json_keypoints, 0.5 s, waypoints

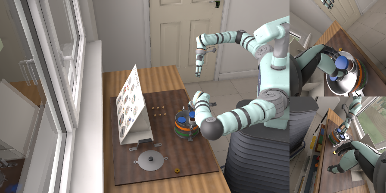R 429 -225 1015, 1 0 -100, 8 100 0, 48, tips 13 9 105, 20 69 106, 5 69 105. L 411 82 935, 0 0 -100, -56 83 0, 42, tips 13 -10 104, 20 -65 106, 5 -64 106. Base. Camera 280 1259 1954, 26 -75 -61, -95 -30 -4
{"right": {"points": [428.6, -225.4, 1134.7, 426.5, -258.7, 1014.6, 432.1, -191.4, 1014.8], "thumb": [12.9, 9.3, 104.7], "index": [20.3, 69.3, 105.6], "middle": [5.4, 69.4, 105.5]}, "left": {"points": [411.1, 81.6, 1055.3, 393.8, 107.6, 935.3, 428.7, 56.0, 935.3], "thumb": [12.8, -9.7, 104.1], "index": [19.7, -64.8, 105.6], "middle": [5.3, -64.2, 105.6]}, "base": [0.0, 0.0, 0.000]}

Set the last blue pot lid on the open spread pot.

{"right": {"points": [428.3, -225.3, 1135.0, 426.2, -258.7, 1014.9, 431.9, -191.3, 1015.1], "thumb": [12.9, 9.5, 104.7], "middle": [5.4, 69.8, 105.5]}, "left": {"points": [408.4, 78.6, 1036.1, 395.5, 98.8, 916.2, 421.4, 59.3, 916.1], "thumb": [13.3, -18.6, 103.2], "index": [20.0, -61.2, 105.5], "middle": [5.3, -59.5, 104.6]}, "base": [0.0, 0.1, -0.001]}
